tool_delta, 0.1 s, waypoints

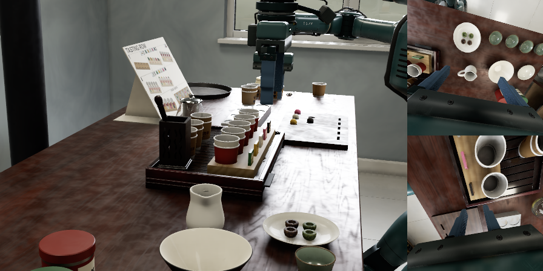R 206 304 1531, 0 100 0, -97 0 25, 36. L 123 175 911, 0 100 0, -26 0 -97, 110. Base. Camera 476, 1 27 96, 100 -2 0

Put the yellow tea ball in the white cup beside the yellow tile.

R422486500500500500500 L499500500500500500500 B500500500
